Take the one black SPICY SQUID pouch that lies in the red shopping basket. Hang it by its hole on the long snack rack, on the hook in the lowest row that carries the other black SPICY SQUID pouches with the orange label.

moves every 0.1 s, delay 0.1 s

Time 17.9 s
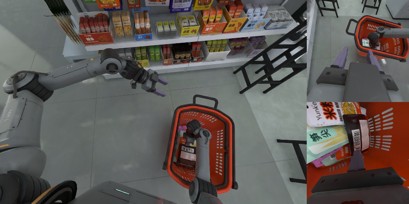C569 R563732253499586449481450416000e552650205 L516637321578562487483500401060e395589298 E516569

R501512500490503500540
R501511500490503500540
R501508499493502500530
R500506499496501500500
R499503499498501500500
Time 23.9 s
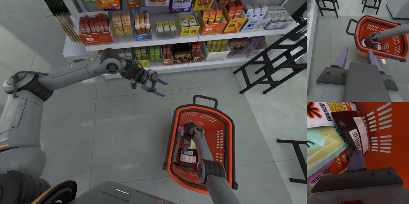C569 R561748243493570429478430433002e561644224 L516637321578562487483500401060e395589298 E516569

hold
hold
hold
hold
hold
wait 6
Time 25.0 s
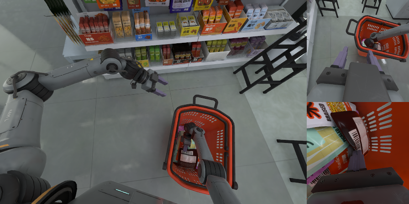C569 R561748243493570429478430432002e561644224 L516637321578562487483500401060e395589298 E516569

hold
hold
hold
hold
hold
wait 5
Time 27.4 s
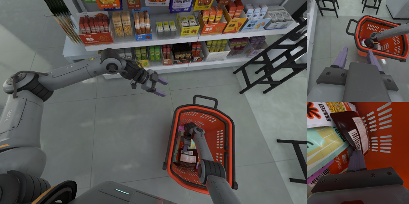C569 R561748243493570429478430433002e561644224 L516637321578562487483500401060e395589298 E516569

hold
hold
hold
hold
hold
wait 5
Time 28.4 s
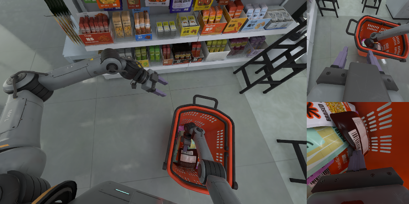C569 R561748243493570429478430433002e561644224 L516637321578562487483500401060e395589298 E516569

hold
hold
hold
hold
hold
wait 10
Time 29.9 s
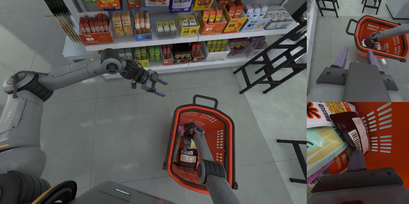C569 R561748243493570429478430433002e561644224 L516637321578562487483500401060e395589298 E516569

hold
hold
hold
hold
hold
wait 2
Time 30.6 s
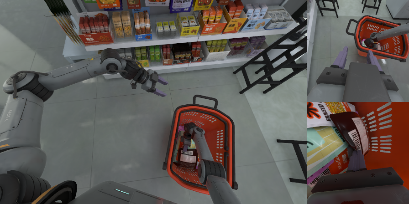C569 R561748243493570429478430433002e561644224 L516637321578562487483500401060e395589298 E516569

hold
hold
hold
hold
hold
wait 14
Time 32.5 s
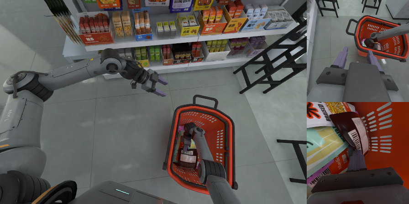C569 R561748243493570429478430432002e561644224 L516637321578562487483500401060e395589298 E516569

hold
R500498501501500500500
R500496501502500500500
R499493501503500500500
R500490502504499499500
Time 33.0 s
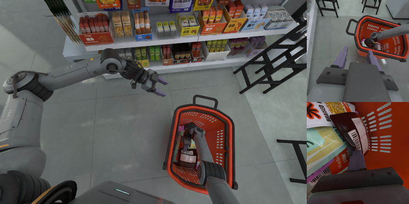C569 R561747244493571430478430432002e561645221 L516637321578562487483500401060e395589298 E516569

R500486503505499499500
R500482505507499499500
R501479506509499499500
R501476506510499498500
R501473506511499498500
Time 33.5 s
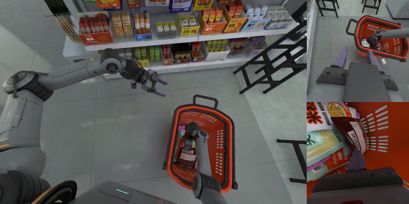C569 R561738245496579439478440423002e554650207 L516637321578562487483500401060e395589298 E516569

R502471507513499498500
R502470508514499498500
R502469509514499498500
R503468510514499497500
R503468512513498497500e487498482
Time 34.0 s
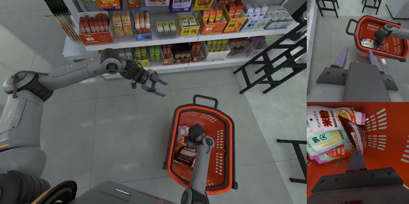C569 R562722249500592461477462410002e541651193 L516637321578562487483500401060e395589298 E516569

R503468514511498498500e493499484
R503469516511499498500
R504469516511499498500e495499491
R503470516510499498500e497499493
R503474514509499498500e500500495
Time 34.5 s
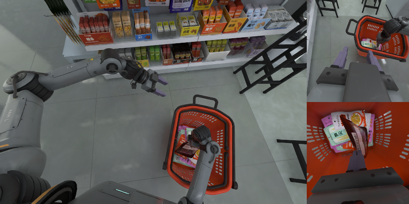C569 R564705256505598483478484404002e536650185 L516637321578562487483500401060e395589298 E516569

R502479511507500498500e501500495
R501486507504500499500e501500497
R501491504503499499500e500500499
hold
hold
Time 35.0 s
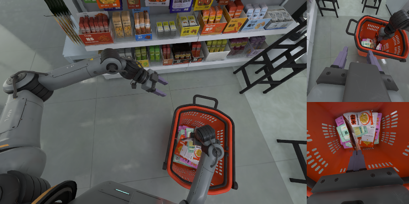C569 R565695262508600495479496402002e535650183 L516637321578562487483500401060e395589298 E516569

hold
hold
hold
hold
hold
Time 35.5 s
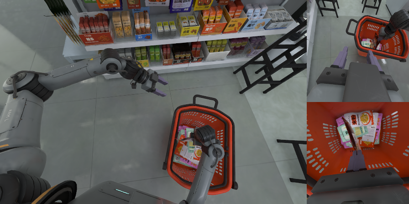C569 R565695262508600495480497402002e535650183 L516637321578562487483500401060e395589298 E516569

R500499500
hold
hold
hold
hold
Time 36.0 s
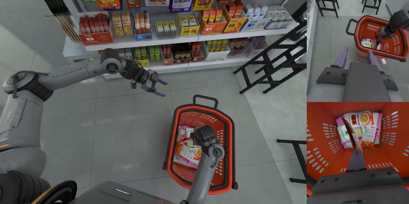C569 R565694262508600495480497402002e535650183 L516637321578562487483500401060e395589298 E516569

hold
hold
hold
hold
hold
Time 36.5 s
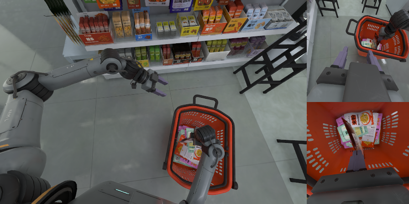C569 R565694262508600495480497402002e535650183 L516637321578562487483500401060e395589298 E516569

hold
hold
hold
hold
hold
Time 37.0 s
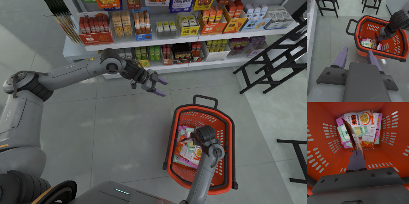C569 R565694262508600495479497402002e535650183 L516637321578562487483500401060e395589298 E516569

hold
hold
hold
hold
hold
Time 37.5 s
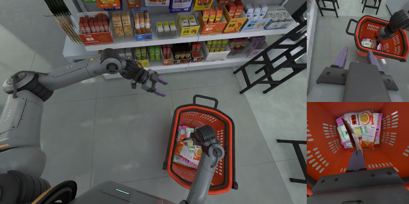C569 R565694262508600495480497402002e535650183 L516637321578562487483500401060e395589298 E516569

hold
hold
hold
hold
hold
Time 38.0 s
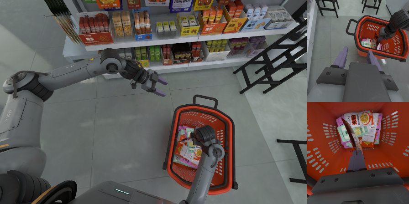C569 R565694262508600495480497402002e535650183 L516637321578562487483500401060e395589298 E516569

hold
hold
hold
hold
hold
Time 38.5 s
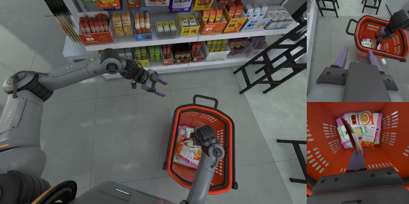C569 R565694262508600495480497402002e535650183 L516637321578562487483500401060e395589298 E516569

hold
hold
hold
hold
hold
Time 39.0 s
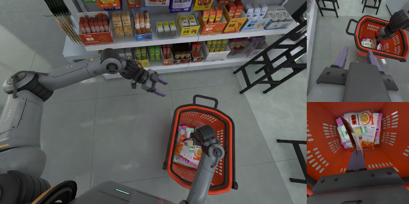C569 R565694262508600495480497402002e535650183 L516637321578562487483500401060e395589298 E516569

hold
R501496502501500500500
R501491505502500500500
R502484508504500499500
R502478511507500498500e501500500
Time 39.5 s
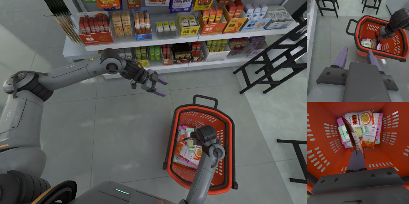C569 R565693263508600497479498402002e534650184 L516637321578562487483500401060e395589298 E516569

R503470515509499498500e502500500
R505463518510499498500e504501503
R505458522512499498500e504501506
R505455523513499498500e502501511
R504454523512499497500e506501513
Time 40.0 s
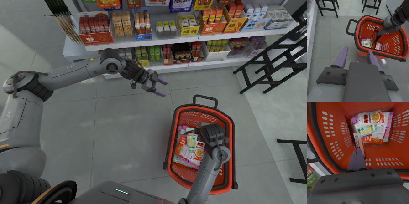C569 R567678270511599511481513403002e535650185 L516637321578562487483500401060e395589298 E516569

R504455523512499497500e507501516
R505456522512499498500e503500520
R504458522511499498500
R503460522510500498500e510500522
R502463523509500499500e514500522
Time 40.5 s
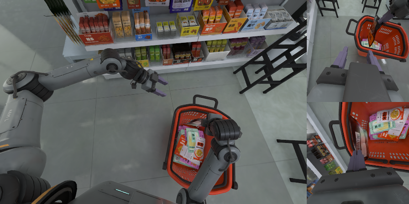C569 R570651283515592535484538409002e537650195 L516637321578562487483500401060e395589298 E516569

R500468524508500499500e510498524
R498472525508500500500e506497525
R495476526507501501500e505496525
R493480526506501502500
R493483525505501502500
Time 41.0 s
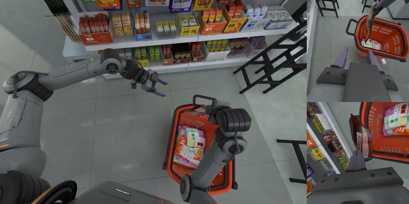C569 R569634297516586549483551416002e542649209 L516637321578562487483500401060e395589298 E516569

R493486523504502502500
R494488519504502501500
R496491514503501501500
R497494509502500501500
R498496506502500501500
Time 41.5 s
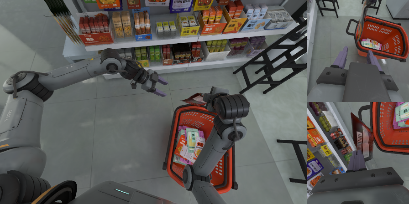C569 R566627308515583554479556420002e545647219 L517637321578562487483500401060e395589298 E516569

R499498503
hold
hold
hold
hold
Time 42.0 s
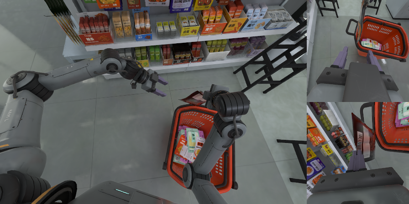C569 R565626310514582555479557421002e545646220 L516637321578562487483500401060e395589298 E516569

hold
R500499500
hold
hold
hold
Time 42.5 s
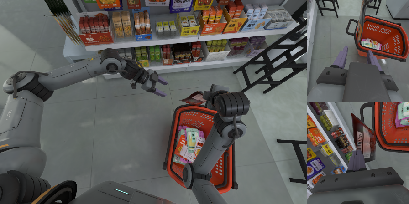C569 R565626310514582555479557421002e545646220 L516637321578562487483500401060e395589298 E516569

hold
hold
hold
hold
hold
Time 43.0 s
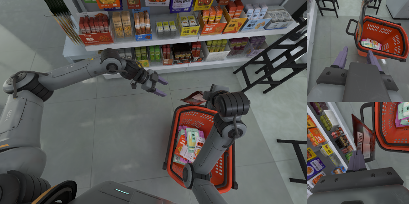C569 R565626310514582555479557421002e545646220 L516637321578562487483500401060e395589298 E516569

hold
hold
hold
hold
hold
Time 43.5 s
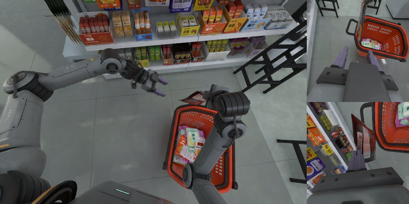C569 R565626310514582555479557421002e545646220 L516637321578562487483500401060e395589298 E516569

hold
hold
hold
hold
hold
